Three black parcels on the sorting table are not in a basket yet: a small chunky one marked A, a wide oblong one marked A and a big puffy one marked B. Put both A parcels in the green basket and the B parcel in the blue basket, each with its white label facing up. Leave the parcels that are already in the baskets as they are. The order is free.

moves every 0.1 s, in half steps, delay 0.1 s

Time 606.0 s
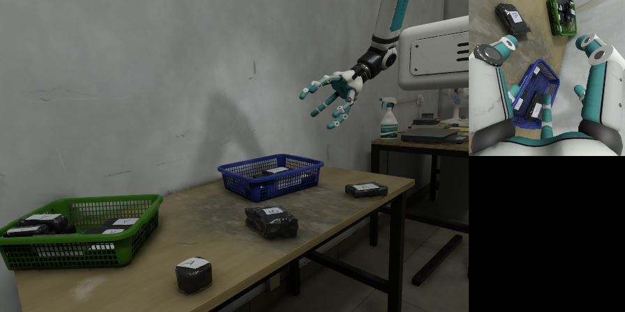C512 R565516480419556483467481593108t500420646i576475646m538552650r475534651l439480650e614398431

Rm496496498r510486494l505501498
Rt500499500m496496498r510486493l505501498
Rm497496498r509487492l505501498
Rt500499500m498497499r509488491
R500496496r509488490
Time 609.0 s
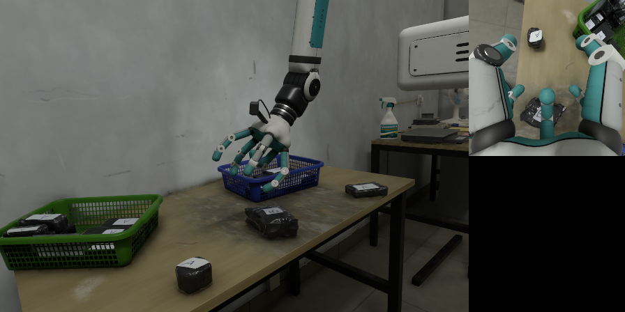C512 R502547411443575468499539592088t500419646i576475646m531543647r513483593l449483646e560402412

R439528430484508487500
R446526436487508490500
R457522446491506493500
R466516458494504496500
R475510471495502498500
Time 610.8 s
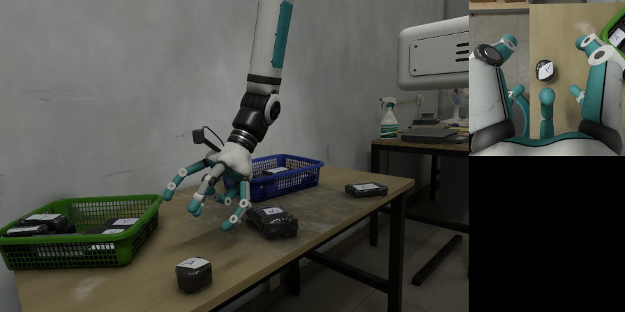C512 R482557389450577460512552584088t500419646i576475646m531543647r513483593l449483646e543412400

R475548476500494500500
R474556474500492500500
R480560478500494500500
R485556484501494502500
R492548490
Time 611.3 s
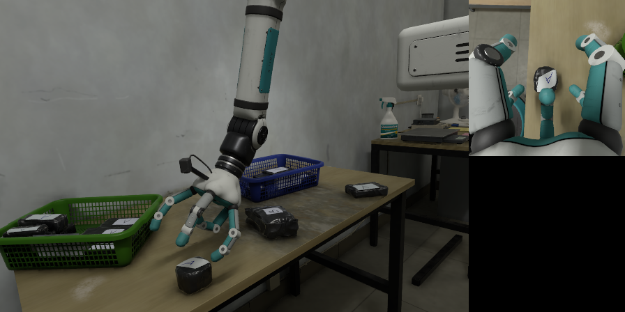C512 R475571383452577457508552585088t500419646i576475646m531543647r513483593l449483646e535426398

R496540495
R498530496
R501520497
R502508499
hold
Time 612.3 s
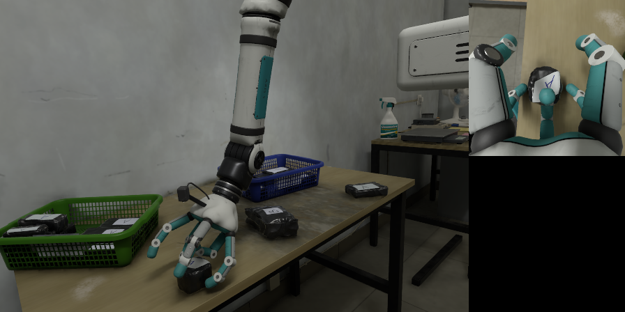C512 R474582381453577457506552585082t500419646i576475646m526537647r513483593l457486647e532436398

Rm493491499l510504500
Rm494491499l511504499
Rm495492499l510504498
Rm493490498l512504498
Rm491491497
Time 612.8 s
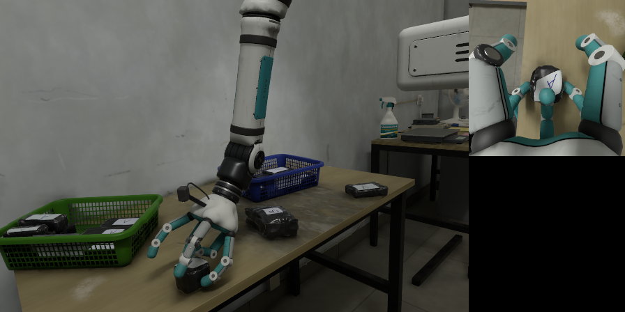C512 R474582381453577457506552585077t500419646i576475646m523529648r513483593l465488648e532436398

hold
Rl510506497
hold
R502496499m491492497
R499486503
R495474509501502502500
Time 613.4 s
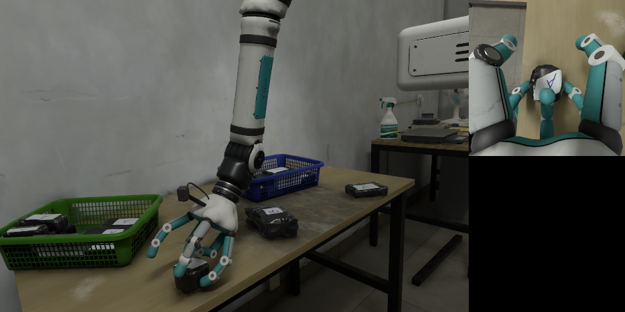C512 R474581381453577457506552585076t500419646i576475646m522528649r513483593l465487649e532436398

R488456518502504504500
R482444525502506504500
R481444527500512500500
R482452525498520494500
R481460523499526492500
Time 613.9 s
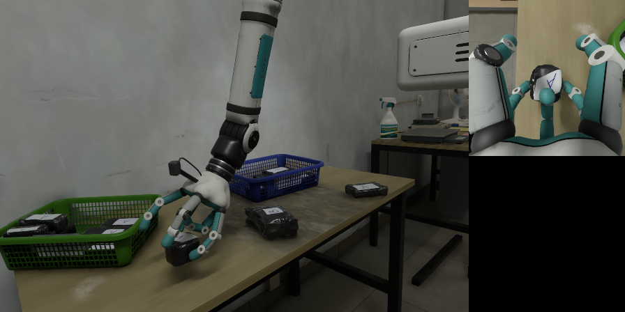C512 R469569387449576461512552585076t500419646i576475646m522528649r513483593l465487649e535427398

R481466523498528490500
R481468523497528488500
R482470525499530487500
R480470525500532489500
R480472525501532491500
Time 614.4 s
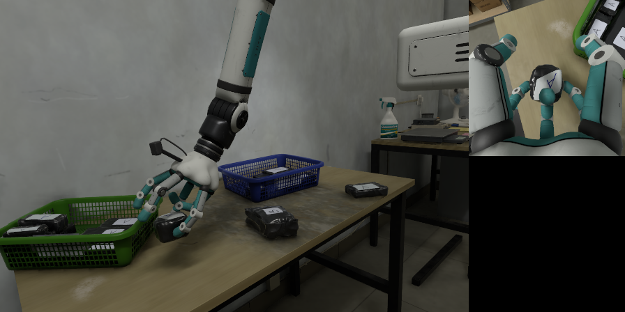C512 R463561394448581474540550577076t500419646i576475646m522528649r513483593l465487649e538419395

R478476526501532491500
R478478526503534492500
R477478524504534494500
R479480523502534495500
R480480525503534497500
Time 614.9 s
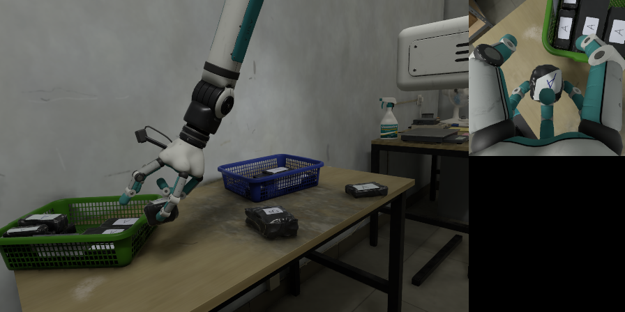C512 R457555402449585491566545560076t500419646i576475646m522528649r513483593l465487649e539414391

R478482526505534496500
R478484526504532498500
R479486528503532501500
R479486528504534500500
R478486526507536501500
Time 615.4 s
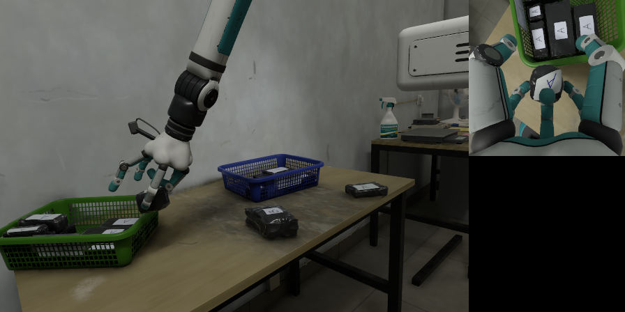C512 R450552410451587510582543537076t500419646i576475646m522528649r513483593l465487649e538414388

R476486525508536503500
R476486527507532506500
R479486528507528506500
R481486527506522504500
R488490518504512505500
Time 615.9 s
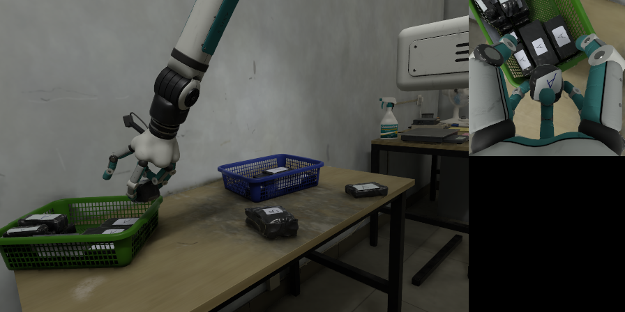C512 R444549418454584529589544513076t500419646i576475646m522528649r513483593l465487649e536416385

R495494509502504504500
hold
hold
hold
hold
R487508516501500502500
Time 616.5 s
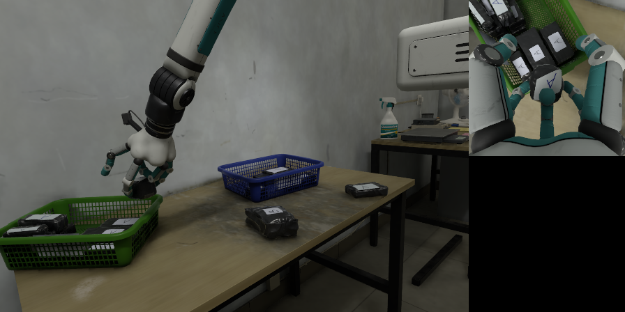C512 R442548420454583532589545511076t500419646i576475646m522528649r513483593l465487649e535417385

R466518533502500504500
R452528547504500505500
R442534554505500507500
R440540559506500509500
R440542559506500509500
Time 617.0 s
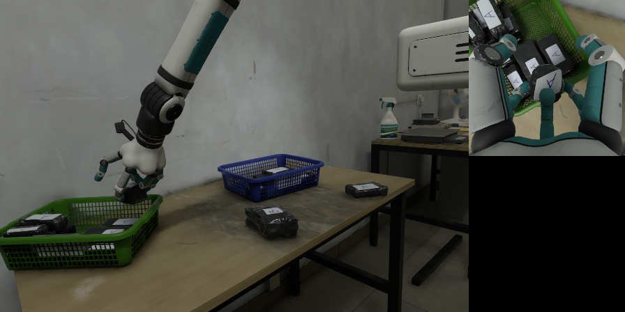C512 R432554430452581534587548512076t500419646i576475646m522528649r513483593l465487649e531430389

R447544550505498507500
R455544544503500507500
R464542534502500506500
R475540523
R486532514
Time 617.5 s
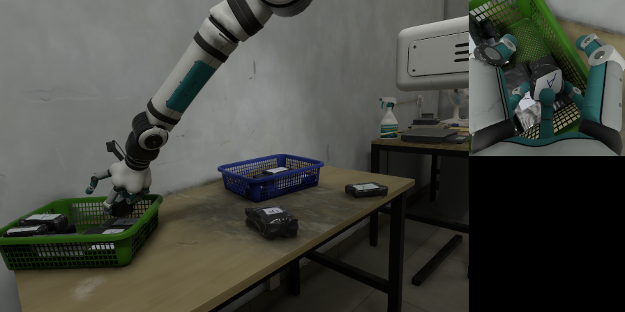C512 R418567443448577536585551513076t500419646i576475646m522528649r513483593l465487649e528456395

R495524509
R499510503
hold
hold
hold
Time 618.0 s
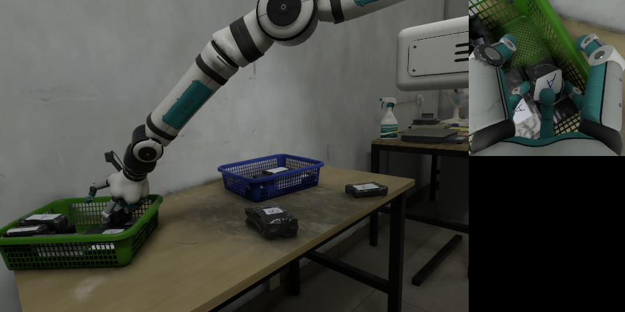C512 R415573445447577536584552514076t500419646i576475646m522528649r513483593l465487649e528467395

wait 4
Rm507509500l489496500
hold
R506496498m507509500l489496500
Rm504506499l494499499
Rm500502498l499501498
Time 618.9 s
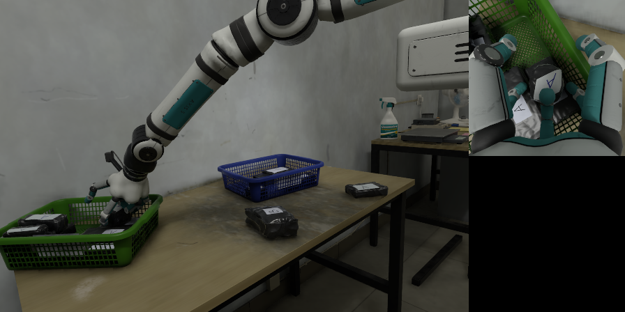C512 R415573445447577536584552514083t500419646i576475646m529537649r513483593l455483649e528467395

Rl501502498
Rm498500499
hold
Rl500501500
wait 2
R508474499
R516448498
R536428494497502499500
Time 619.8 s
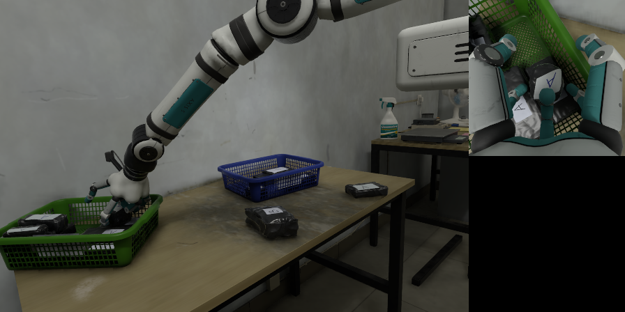C512 R416572445447577536584552514083t500419646i576475646m528538647r513483593l455486647e528464395

R558426488496504495500
R579440483493508492500
R598464480489514489500
R608482478491520489500
R609494477493522488500
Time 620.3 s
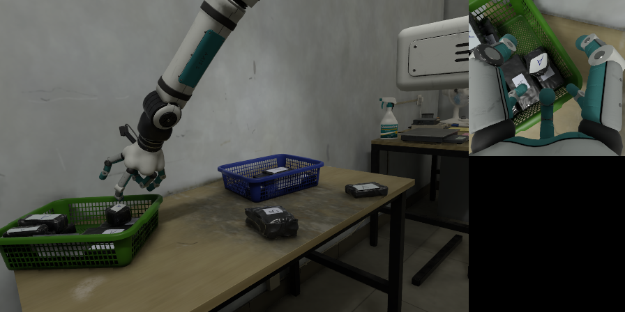C512 R432556442453581535587549506083t500419646i576475646m528538647r513483593l455486647e531434395

R609500475495522487500
R609500477495524489500
R611500477498524490500
R609500477501524491500
R609500477504524494500
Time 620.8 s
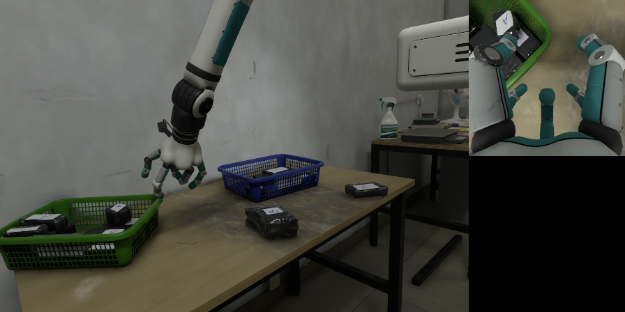C512 R461555435468586540590540485083t500419646i576475646m528538647r513483593l455486647e537418392

R609500477505524496500
R608500478505524496500
R608500478506522498500
R608500478506520500500
R606500479504518500500
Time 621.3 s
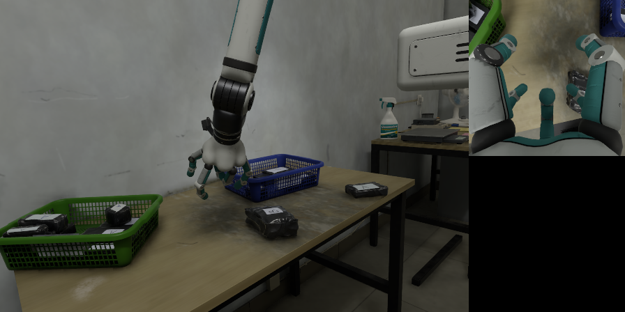C512 R490555429481585548586538467083t500419646i576475646m528538647r513483593l455486647e541408387

R602500480503516503500
R596500483502514506500
R582500484502510506500
R566500488500506504500
R546500492500502504500
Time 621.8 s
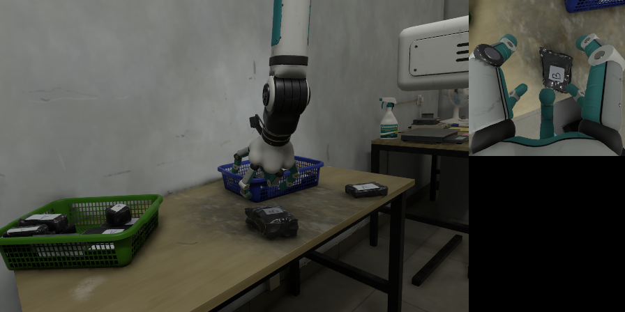C512 R516555424484583554580543457083t500419646i576475646m528538647r513483593l455486647e544403385

R531498496499498507500
R516498498
R508498499
hold
hold
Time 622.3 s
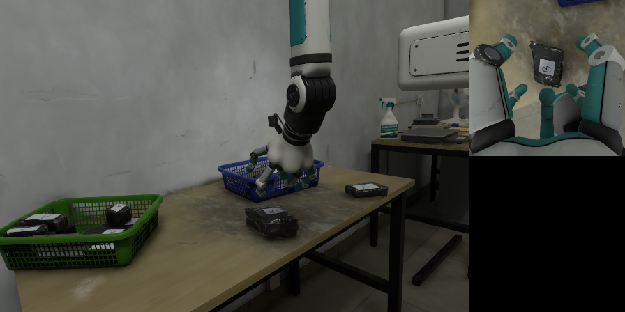C512 R523555422481583553578545457083t500419646i576475646m528538647r513483593l455486647e546402386

hold
hold
hold
R500500500
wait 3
Rm510514501l483494501
hold
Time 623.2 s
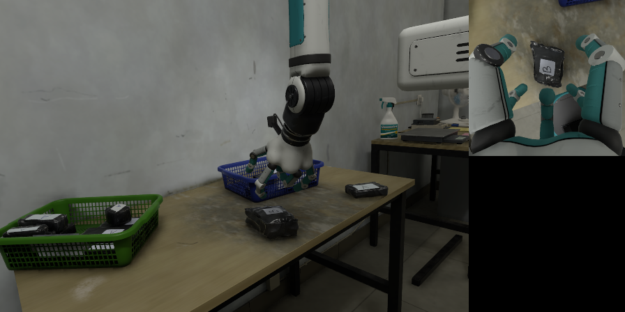C512 R523556422481583553578545457084t500419646i576475646m528538647r513483593l455485647e545402386

Rm510514500l484495500
Rm506509498l490497498
Rm504505499
Rl497499499
hold
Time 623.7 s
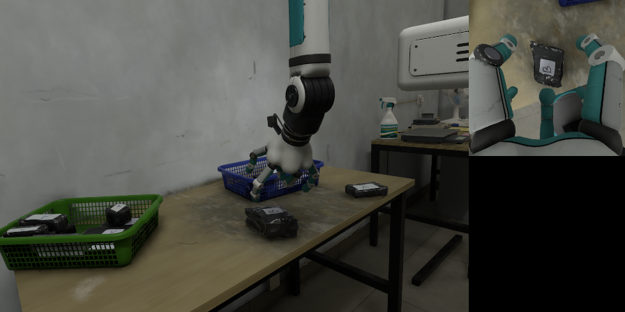C512 R523556422481583553578545457098t500419646i576475646m540555647r513483593l434479647e545402386

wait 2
R499512518
R495528535
R492546544
R490556545
R493560535
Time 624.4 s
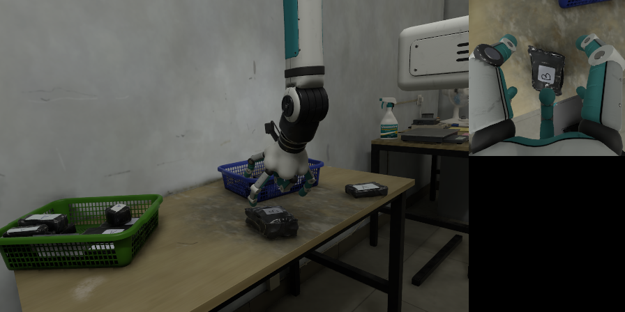C512 R521562429481583553578545457098t500419646i576475646m541556647r513483593l434479647e543408392

R496558523
R499550513
R501542508
R502532504
R501522502
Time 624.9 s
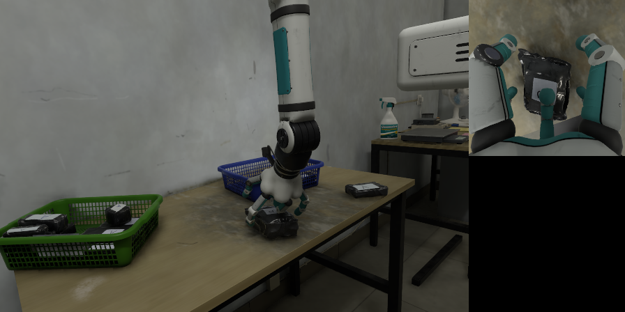C512 R520577435481583553578545457098t500419646i576475646m541556647r513483593l434479647e537423400

R503510501
hold
hold
hold
Rm489486500l517505500
hold
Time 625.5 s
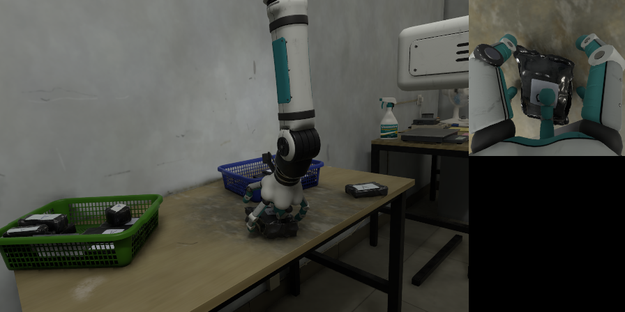C512 R520580435481583553578545457098t500419646i576475646m541556647r513483592l434479647e536426400

Rm490486500l515505500
Rm492488500l513504500
Rm492489499l512504500
Rm492490499l512505500
Rl512505499
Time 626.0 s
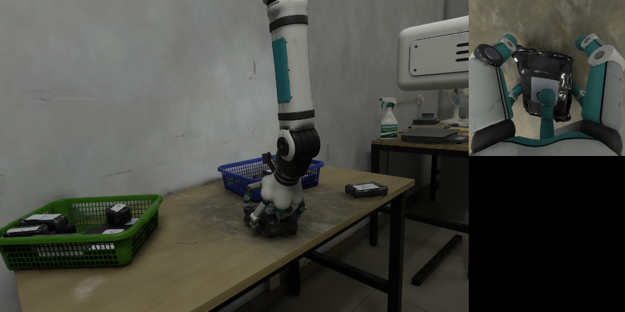C512 R520580435481583552578545457086t500419646i576475646m530540648r513483592l451483647e536426400

hold
hold
hold
R503482507
R502460516
R503438529
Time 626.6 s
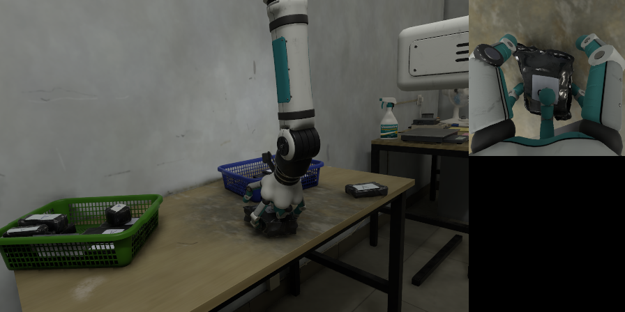C512 R520579436481583553578545457085t500419646i576475646m529538648r513483592l454483648e537425401

R504424537500496500500
R505418550503490501500
R503420561503484503500
R505428571503480503500
R505436582505480502500
